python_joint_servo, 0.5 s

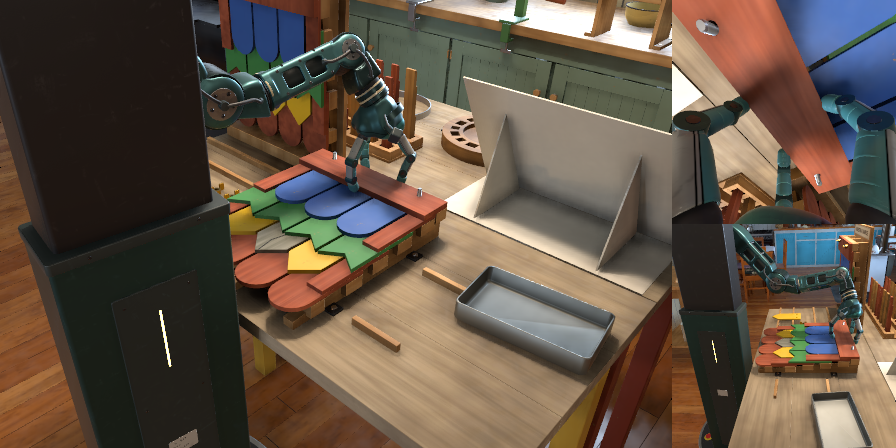R joints 94 35 68 -30 -78 -133, -15 -521 81, -1 4 -100, 80 60 1, 90, tips 0 -52 152, 49 28 152, -44 26 152. Torso joints 731. Base. Camera -799 214 633, 66 -54 -53, -63 -78 1
arm.servo_j([1.646, 0.613, 1.195, -0.525, -1.364, -2.316])
arm.gripper.move(0.090)
arm.move_thumb(0.000, -0.052, 0.152)
arm.move_index(0.049, 0.028, 0.152)
arm.move_middle(-0.044, 0.026, 0.152)
torso.move(0.731)
base.move(0.000, 0.000, 0.000)

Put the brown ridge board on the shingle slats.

arm.servo_j([1.647, 0.614, 1.229, -0.521, -1.392, -2.335])
arm.gripper.move(0.070)
arm.move_thumb(0.000, -0.038, 0.150)
arm.move_index(0.026, 0.015, 0.149)
arm.move_middle(-0.026, 0.014, 0.149)
